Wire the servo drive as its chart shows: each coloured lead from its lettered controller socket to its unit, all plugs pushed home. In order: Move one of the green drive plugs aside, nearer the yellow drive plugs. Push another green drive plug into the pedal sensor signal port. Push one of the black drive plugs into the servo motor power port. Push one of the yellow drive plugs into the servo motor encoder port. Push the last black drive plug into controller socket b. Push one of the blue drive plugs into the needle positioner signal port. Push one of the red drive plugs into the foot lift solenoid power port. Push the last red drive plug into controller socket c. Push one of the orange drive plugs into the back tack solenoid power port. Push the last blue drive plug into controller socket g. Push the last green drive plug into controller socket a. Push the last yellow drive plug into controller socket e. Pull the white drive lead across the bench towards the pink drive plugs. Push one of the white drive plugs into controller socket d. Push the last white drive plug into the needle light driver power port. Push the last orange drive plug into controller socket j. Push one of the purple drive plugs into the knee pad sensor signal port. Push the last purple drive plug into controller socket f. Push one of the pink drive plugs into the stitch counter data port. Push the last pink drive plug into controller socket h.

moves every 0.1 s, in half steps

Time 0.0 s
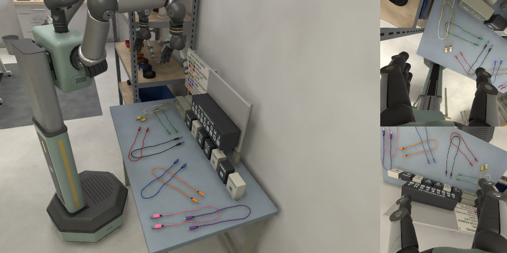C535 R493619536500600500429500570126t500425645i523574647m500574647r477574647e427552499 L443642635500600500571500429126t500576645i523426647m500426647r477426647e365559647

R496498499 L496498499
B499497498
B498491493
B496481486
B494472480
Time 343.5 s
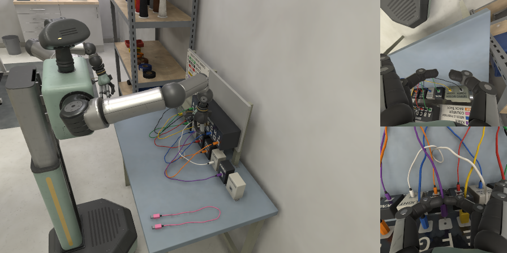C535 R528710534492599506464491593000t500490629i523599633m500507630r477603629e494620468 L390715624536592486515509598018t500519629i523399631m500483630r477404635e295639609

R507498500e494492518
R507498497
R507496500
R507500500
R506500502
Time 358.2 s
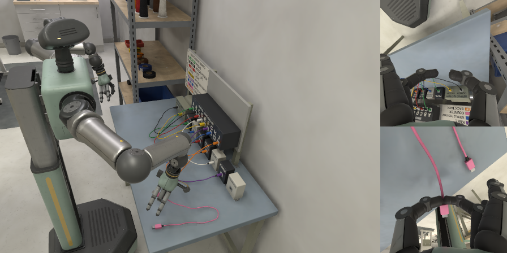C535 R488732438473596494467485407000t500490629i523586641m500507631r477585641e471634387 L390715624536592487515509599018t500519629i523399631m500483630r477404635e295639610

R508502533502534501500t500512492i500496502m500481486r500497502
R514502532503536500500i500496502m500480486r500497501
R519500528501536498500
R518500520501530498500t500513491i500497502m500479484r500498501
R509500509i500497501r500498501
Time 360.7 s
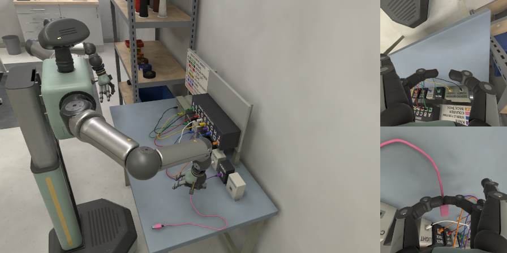C535 R522734456490596525402486517000t500490629i523579645m500507631r477578645e477636392 L390715624536592486515509599018t500519629i523399631m500483630r477404635e295638610

R533504499500536500500
R532504496501536498500
R535504496501536498500
R533506494498536499500
R534506497498536499500
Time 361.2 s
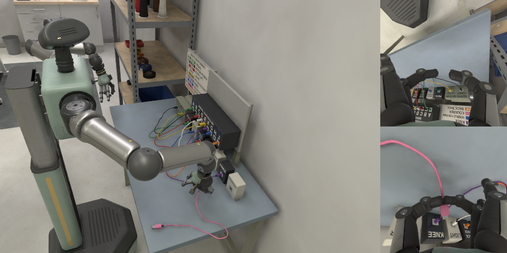C535 R532736456500596526414486549000t500490629i523579645m500507631r477578645e478638393 L390715624536592487515509599018t500519629i523399631m500483630r477404635e295638610

R533508499500534500500
R533508499500536500500
R533510502501536498500e509500511
R532510503501534498500
R532510503500536500500
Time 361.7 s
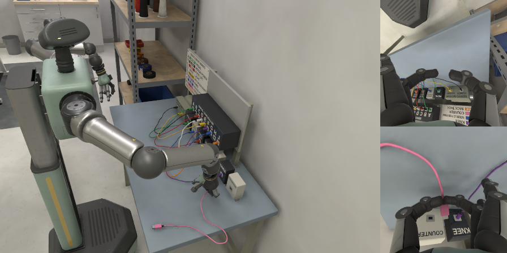C535 R542739456508596525435486575000t500490629i523579645m500507631r477578645e480639396 L390715624536592487515509599018t500519629i523399631m500483630r477404635e295639610

R530514507500536500500
R530514507500536500500
R527514507500534500500
R530516509498528499500
R533520512498518499500
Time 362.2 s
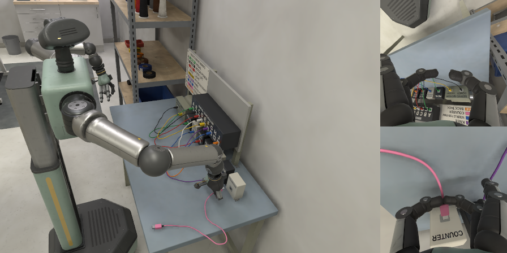C535 R551744458515597521461487591000t500490629i523579645m500507631r477578645e484643402 L390715624536592487515509599018t500519629i523399631m500483630r477404635e295638610

R528520513
R514510508501502498500
hold
hold
hold
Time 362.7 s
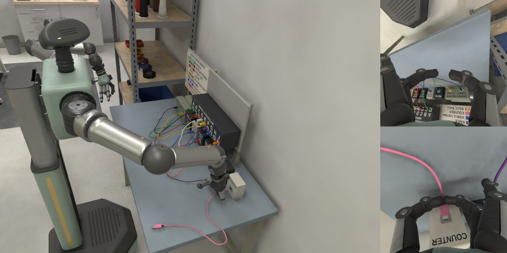C535 R554746460516596521462487592000t500490629i523579645m500507631r477578645e487644406 L390715624536592487515509599018t500519629i523399631m500483630r477404635e295638610

hold
R498500499498500506500
R498500499496500512500
R498500499496500517500
R496500499496500517500
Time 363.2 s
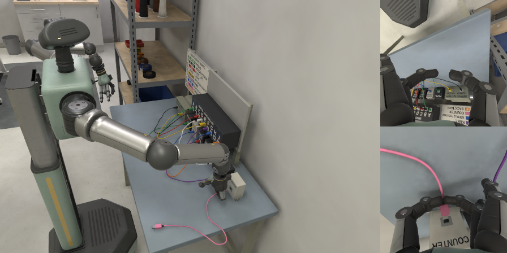C535 R553746459507598518464485592000t500490629i523579645m500506631r477578645e489644411 L390715624536592486515509599018t500519629i523399631m500483630r477404635e295638610

R496500499494500515500
R497500498494500515500
R497498498495500514500
R496498499496500512500
R497498500497500508500
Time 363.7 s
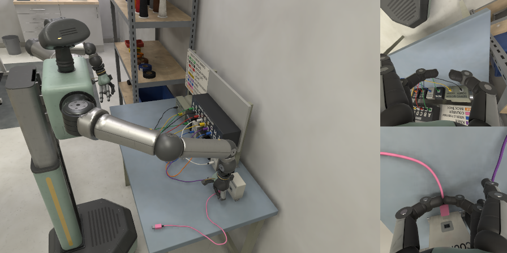C535 R553746459494599514466485593000t500490629i523579645m500506631r477578645e494645422 L390715624536592486515509599018t500519629i523399631m500483630r477404635e295638610

hold
hold
hold
Ri500513493r500511494
Rr500513493
Ri500513492r500513493
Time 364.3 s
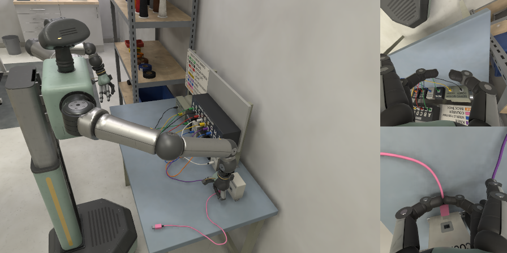C535 R553746459494599514466485593000t500490629i523587641m500506631r477585641e494645423 L390715624536592486515509599018t500519629i523399631m500483630r477404635e295638609

Ri500512491r500513492
Ri500511492r500512491
Ri500510492r500511491
hold
hold
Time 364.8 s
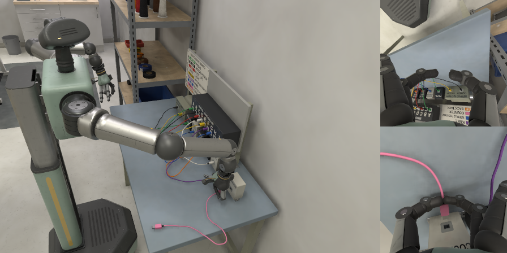C535 R553746459494599514466485593000t500490629i523602630m500506631r477602629e494645423 L390715624536592486515509598018t500519629i523399631m500483630r477404635e295638610

hold
R501498498
R504498501
R508498503
R508498503
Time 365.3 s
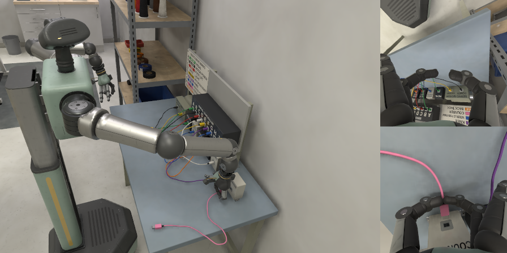C535 R554746460494599514466485593000t500490629i523601631m500506631r477603628e495645425 L390715624536592486515509599018t500519629i523399631m500483630r477404635e295638610

R508498503
R508498503
R508498503
R508498503
R508498503501502498500
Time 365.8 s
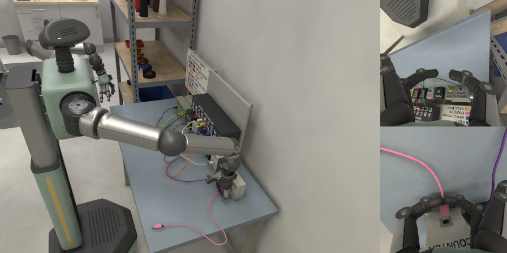C535 R557746461494599514466485593000t500490629i523601631m500506631r477603628e496646429 L390715624536592486515509598018t500519629i523399631m500483630r477404635e295638609

R508498503
R508498503
R506498502
R506498502
R506498502
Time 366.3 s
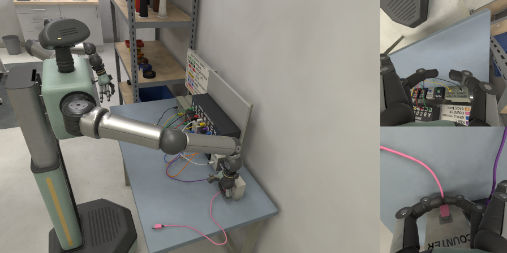C535 R559746462494599514466485593000t500490629i523601631m500506631r477603628e496646432 L390715624536592486515509599018t500519629i523399631m500483630r477404635e295638609

R506498502500500497500
R508496503501500491500
R509494501505502486500
R510492503506502485500
R512492504505502489500
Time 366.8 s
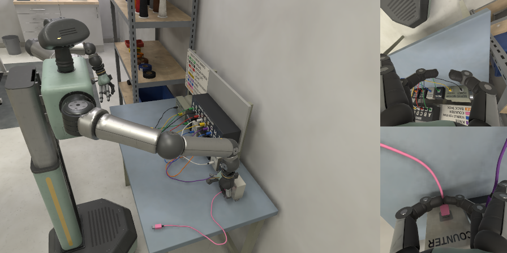C535 R560746462502599516466486593000t500490629i523601631m500507631r477603628e495646426 L390715624536592486515509598018t500519629i523399631m500483630r477404635e295639610

R514492505
R516494509
R519494511
R522494511
R526492511
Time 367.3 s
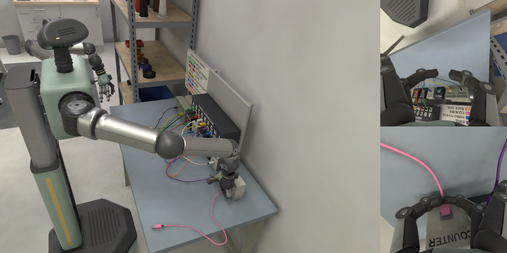C535 R561746462503599516467485593000t500490629i523601631m500507631r477603628e495646427 L390715624536592486515509598018t500519629i523399631m500483630r477404635e295639610

R530492514
R531492515i500504496
R503502500500500500500t500511493
R500502500m500485490
Ri500504496
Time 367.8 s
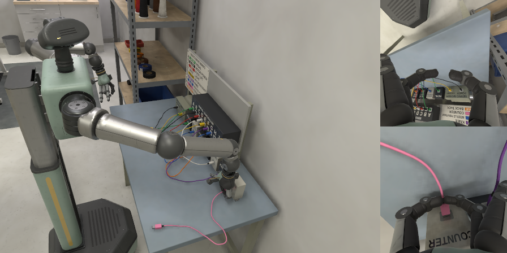C535 R561746462502599516467486593000t500490629i523602630m500507631r477603628e495646427 L390715624536592486515509599018t500519629i523399631m500483630r477404635e295638610

hold
Ri500504496
hold
R505494503
R505492503501500498500
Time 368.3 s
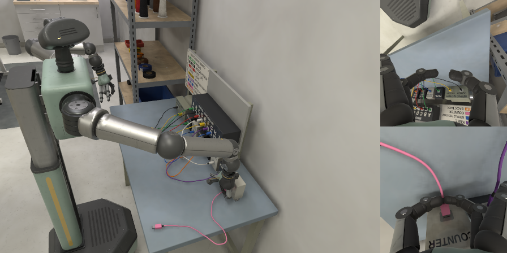C535 R561746462502599516467486593000t500490629i523603629m500507632r477603628e495647427 L390715624536592486515509599018t500519629i523399631m500483630r477404635e295639610

R503490502502500497500
R503488502
R503488502501500496500
R502488504
R507488505502500497500
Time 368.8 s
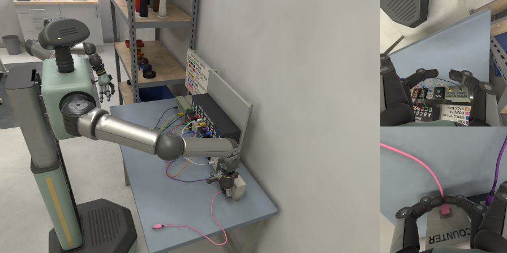C535 R561745462504599517467486593000t500490629i523603628m500507632r477603628e494646424 L390715624536592486515509599018t500519629i523399631m500483630r477404635e295639610

R510490507
R513492507
R516494509
R519494508
R521492512
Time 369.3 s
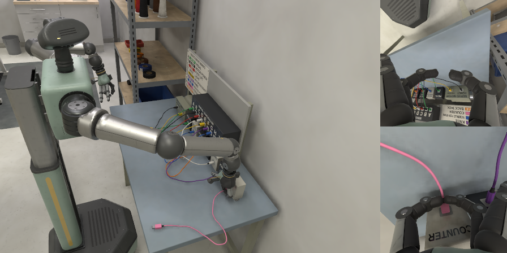C535 R562745463504599517467485593000t500490629i523604628m500508632r477603628e495646426 L390715624536592486515509598018t500519629i523399631m500483630r477404635e295638610

R517494510
R522494511
R525494513
R530494514
R531494515
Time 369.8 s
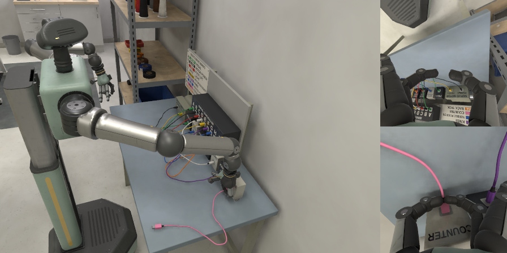C535 R563745463503599516467486593000t500490629i523604628m500508632r477604628e495647429 L389715624536592487515508598018t500519629i523399631m500483630r477404635e295638610

R534494517
R537494517t500509495
R504504501500500500500
hold
Rt500509494m500490494
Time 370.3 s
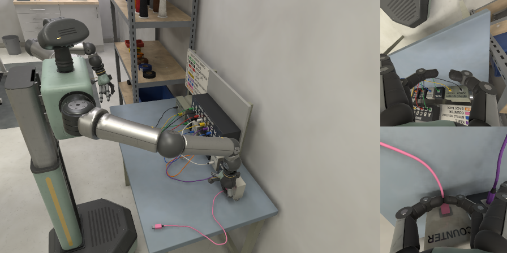C535 R562745463502599516467486593000t500490629i523604628m500508632r477604628e495647428 L390715624536592487515509599018t500519629i523399631m500483630r477404635e295638610

hold
hold
hold
Rt500497500i500499500m500503499r500499501
Rt500492501m500507499
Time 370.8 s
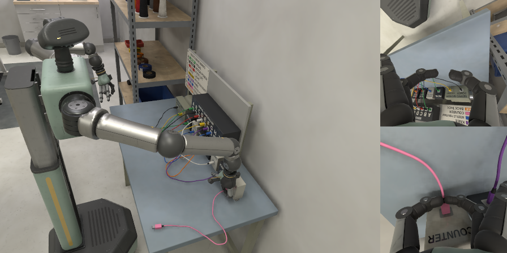C535 R562745463503599516467486593001t500490628i523603629m500509631r477604628e495647428 L390715624536592486515509599018t500519629i523399631m500483630r477404635e295639610

Rt500488500m500511498r500498502
Rt500487501i500502498m500512500
R505496503t500491500i500502498m500511501
Rt500498500m500508501
Rt500502500m500500501r500498502
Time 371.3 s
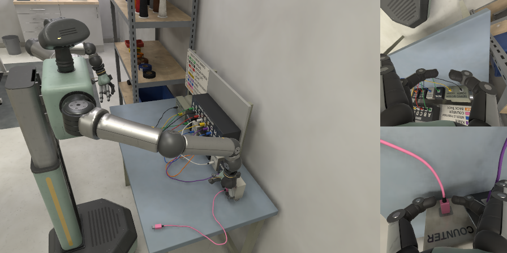C535 R563745463503599516465486593026t500478629i523598633m500522630r477603629e495647428 L390715624536592486515509599018t500519629i523399631m500483630r477404635e295639610

Rt500503500m500496501
R502496501i500502498
hold
R500494500r500499500
R500492500i500503498m500499500r500499500
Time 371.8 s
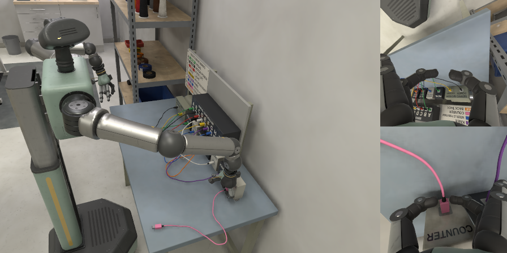C535 R563745463503599516465486593020t500481629i523597634m500518631r477601630e495646428 L390715624536592486515509599018t500519629i523399631m500483630r477404635e295639610

R498482496
R496466492i500504497r500501499
R488458486500496500500i500504496
R474460484500484500500r500502499
R468470482501474498500i500503497
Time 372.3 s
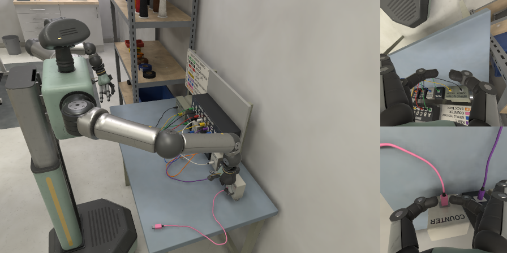C535 R560736461502599516458486590019t500481629i523599632m500517631r477603629e494641422 L390715624536592486515509598018t500519629i523399631m500483630r477404635e295638609

R467480484501468498500i500502498
R467488484501466498500
R466492486501464498500
R467494484500464497500
R467496484500464497500i500503498
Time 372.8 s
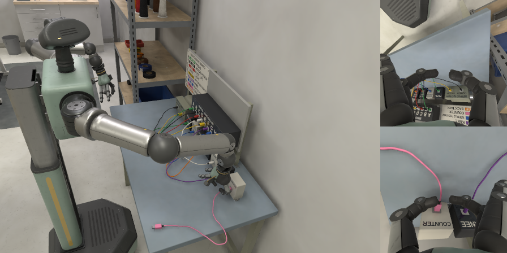C535 R551734456499599517430487571019t500481629i523598633m500517631r477603629e490638412 L390715624536592486515509598018t500519629i523399631m500483630r477404635e295638610

R467496481500464500500
R468496482500464500500i500504496
R468498482501464498500i500503497e490488480
R468500480501464498500e489486477
R468498480501464498500
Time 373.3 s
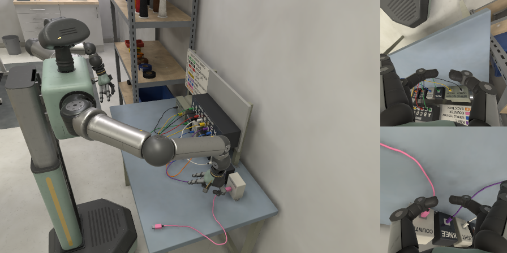C535 R543734452495598517412488546019t500481629i523602629m500517631r477603629e487635406 L390715624536592486515509598018t500519629i523399631m500483630r477404635e295638610

R469500478501466498500
R471500479503466500500
R468502480503464500500
R470502481501464498500
R469500478501464498500
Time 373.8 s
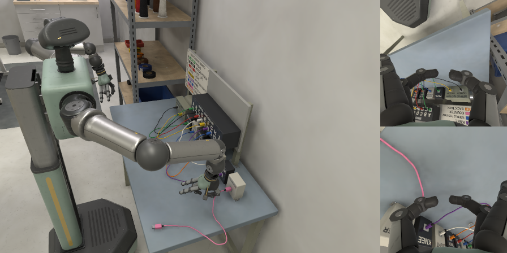C535 R534734446490598515401489509019t500481629i523602629m500517631r477603629e483634400 L390715624536592486515509598018t500519629i523399631m500483630r477404635e295638610

R469500478501464498500
R470502476500466500500
R471502479502464501500
R471500479503464500500
R469502478503464500500
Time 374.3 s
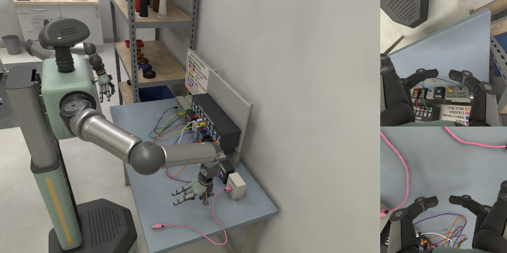C535 R526735440486598513404489475019t500481629i523602629m500517631r477603629e479634395 L390715624536592486515509598018t500519629i523399631m500483630r477404635e295638610

R470502476502466501500
R471502479500464500500
R472502480501464498500e489492487
R471502479503464500500
R469500478502464501500
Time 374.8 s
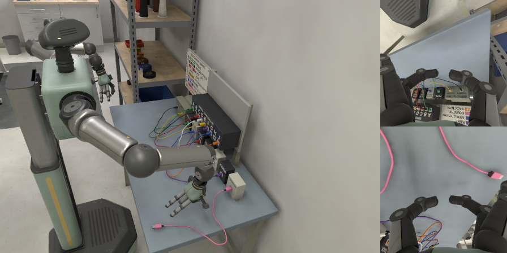C535 R518736434482598509418490444019t500481629i523602629m500517631r477603629e476633391 L390715624536592486515509599018t500519629i523399631m500483630r477404635e295639610

R469500478502464501500
R471502479502466501500
R471502479502464501500
R472502477502464501500
R469502478502464501500
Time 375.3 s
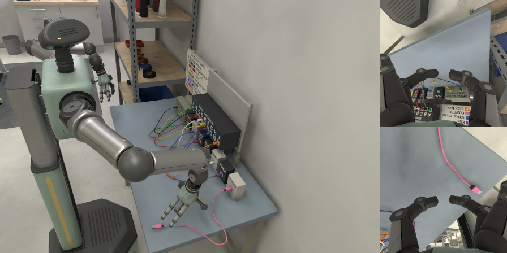C535 R510737428479598504442491419019t500481629i523602629m500517631r477603629e472634387 L390715624536592486515509599018t500519629i523399631m500483630r477404635e295639610

R471502479502466501500
R471502479500464500500
R471502479500464500500
R471502479500464503500
R471504479500466503500
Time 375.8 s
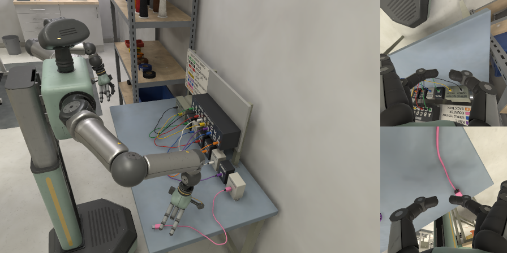C535 R502738422477597498473491404019t500481629i523602629m500517631r477603629e469635384 L390715624536592486515509599018t500519629i523399631m500483630r477404635e295639610

R472506480502466501500e489496492
R471506479502464501500e489496492
R472506480500464503500e488508486
R471510479500464503500e487516491
R476516483499466502500e491514491
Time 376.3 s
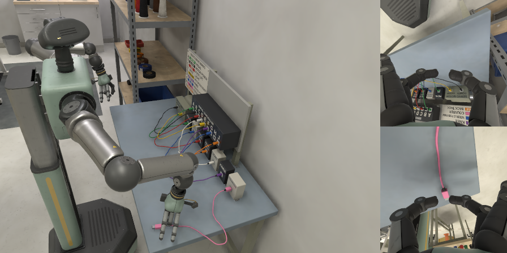C535 R495740417477597491507492401019t500481629i523602629m500517631r477603629e465636380 L390715624536592486515509599018t500519629i523399631m500483630r477404635e295638610

R484520488500468500500
R490526493500474500500
R494530498499482502500
R497524498499492502500
R498512499
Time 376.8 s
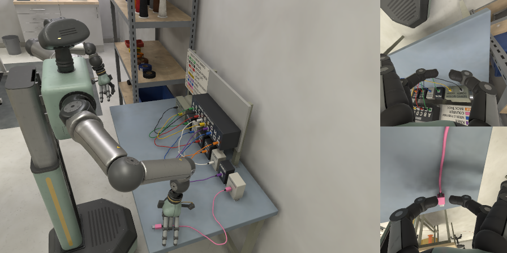C535 R493747415478597487524492403019t500481629i523602629m500517631r477603629e466638382 L390715624536592486515509599018t500519629i523399631m500483630r477404635e295639610

R498502499501500498500
hold
hold
R497500500500502500500t500501500m500499500
R494502501500504500500t500503499i500498502m500495498r500498502
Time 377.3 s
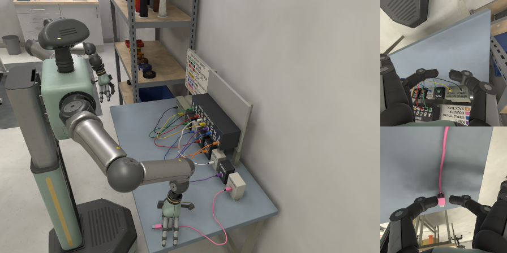C535 R493748415478597487523492403018t500481629i523602629m500517631r477603629e466638382 L390715624536592486515509599018t500519629i523399631m500483630r477404635e295639610

R493504500500504500500t500501500i500501500m500499500r500499500e498512496
R491506499500504500500t500503499i500498502m500495498r500499501
R491508499500504500500t500500501i500500499m500501501r500501499
R496508499r500503497
R498508499i500503497
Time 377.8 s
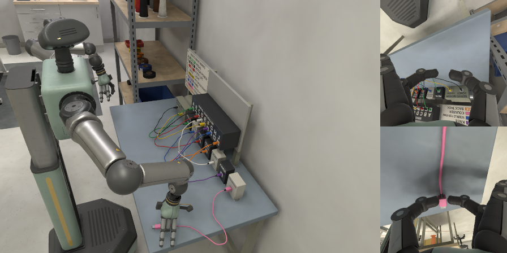C535 R492750415478597488520492402014t500483629i523599633m500515630r477601631e466640381 L390715624536592487515509599018t500519629i523399631m500483630r477404635e295639610

R500508500i500502498
R498508499r500503497
R497508498
R497508500
R499508502i500502498
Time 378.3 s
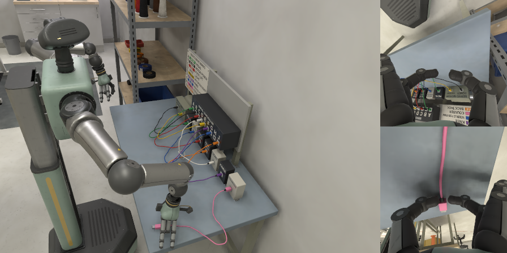C535 R492752415478597488520492402015t500483629i523598633m500515631r477600631e466640382 L390715624536592487515509599018t500519629i523399631m500483630r477404635e295639610

R500508500
R498510499
Ri500503498
R498498499
Rt500499501i500504497
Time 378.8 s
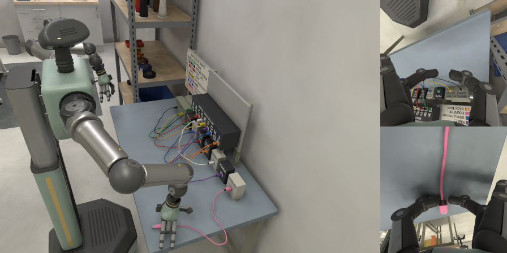C535 R492753415478597488520492402015t500483629i523598633m500515631r477600631e467641382 L390715624536592486515509598018t500519629i523399631m500483630r477404635e295639610

R500498497i500505496
hold
hold
hold
R496500499t500503500m500498500r500502498
Rt500505500m500495500
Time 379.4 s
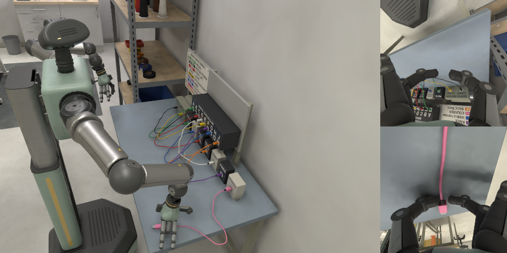C535 R492753415478597488520492402015t500483629i523602629m500515631r477600631e467641382 L390715624536592486515509599018t500519629i523399631m500483630r477404635e295639610

hold
R498498499t500504500m500495500r500503497
Rt500504500m500495500
Rm500495500
Rt500504500m500495500
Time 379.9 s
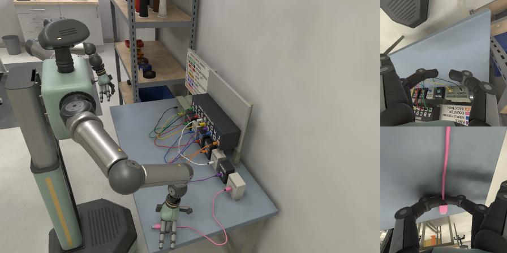C535 R491753415478597488520492402003t500488629i523603629m500509631r477599632e467641382 L390715624536592486515509599018t500519629i523399631m500483630r477404635e295639610

Rt500503497i500499501m500494496r500503498
Rt500509494i500496503m500485490r500499500
Rt500509494i500494505m500484490r500497502
Rt500508495i500494505m500487492r500494505
Ri500494505m500487492r500494505
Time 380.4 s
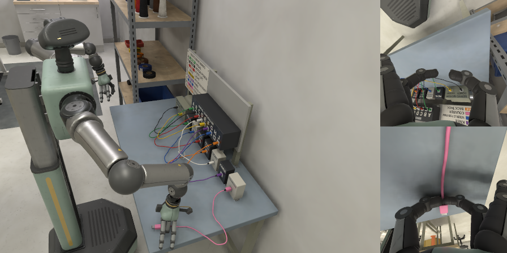C535 R491753415478597488520492402000t500489629i523598633m500507631r477597634e467641382 L390715624536592486515509599018t500519629i523399631m500483630r477404635e295639610

Rt500509495i500494505m500486491r500494505
Rt500509494i500495504m500485490r500497502
hold
Rt500510493i500505496m500484489r500505496
Rt500510494i500505496r500505496
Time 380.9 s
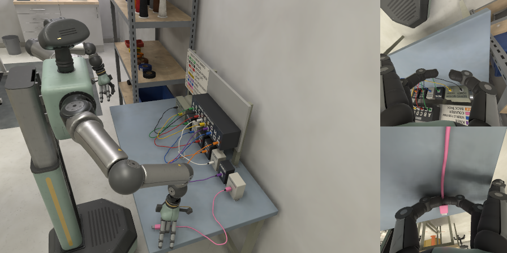C535 R491753415478597488520492402000t500489629i523593637m500507631r477590639e467641382 L390715624536592486515509599018t500519629i523399631m500483630r477404635e295639610

Rr500505496
Ri500505496r500505496
hold
Ri500505496r500505496
Ri500504496r500505496
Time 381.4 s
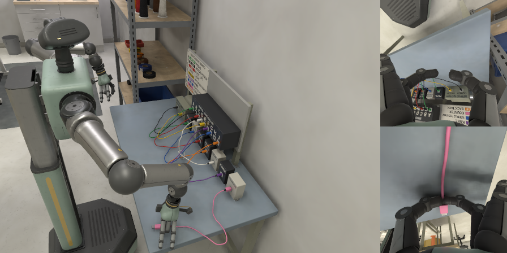C535 R491753415478597488520492402000t500490629i523599633m500507631r477594637e467641382 L390715624536592486515509599018t500519629i523399631m500483630r477404635e295639610

hold
hold
hold
R498474499
R500448503500502500500
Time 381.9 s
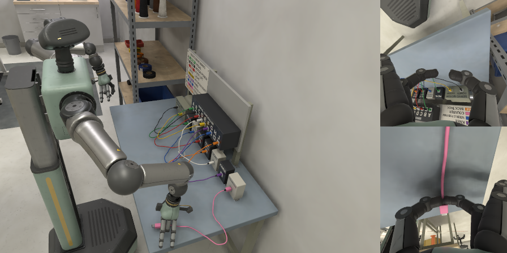C535 R492751415478597488520492402000t500490629i523598633m500507631r477596635e466640381 L390715624536592486515509599018t500519629i523399631m500483630r477404635e295639610

R507438515500510500500
R515442528500520500500
R517452534500528500500
R519464536500534500500
R518472537500536500500
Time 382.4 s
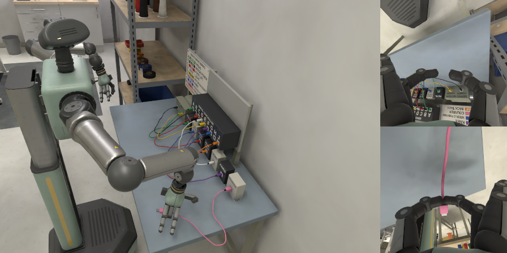C535 R496737423476597493496492400000t500490629i523598633m500507631r477596635e466638382 L390715624536592486515509599018t500519629i523399631m500483630r477404635e295639610

R516474536500536500500
R515474538500536500500
R514474539500538500500
R510474541501538498500
R508472540501536498500e507488510
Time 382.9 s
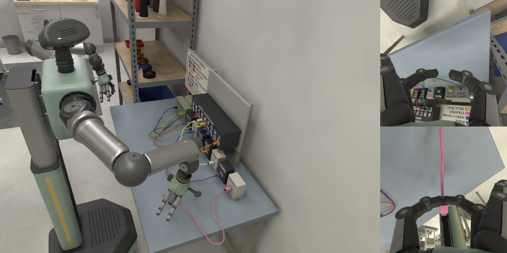C535 R500730435476597502462492408000t500490629i523598633m500507631r477596635e470636385 L390715624536592486515509599018t500519629i523399631m500483630r477404635e295639610

R505472541500536500500e508486506
R505472541500536500500e509490509
R504474542500536500500e509494509
R503472544501538498500e504490505
R501472543501538498500e504492508
